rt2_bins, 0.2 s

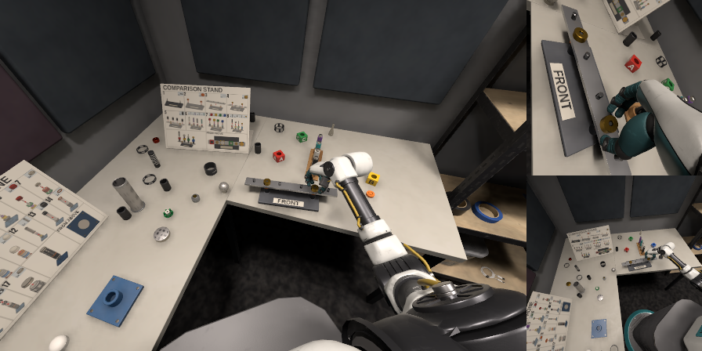R 503 -379 86, 0 -2 -100, 95 30 -1, 36, tips 15 21 124, 24 72 125, 6 72 125, -10 40 66, -22 40 59. Base. Head -18 48. Camera 67 -30 736, 63 -20 -75, -31 -95 0

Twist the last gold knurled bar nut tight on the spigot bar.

0 128 128 128 128 129 199 160 128 128 128 128 128 128 128 128 128 128 128 128 128 128 128 128 128 128 128 128
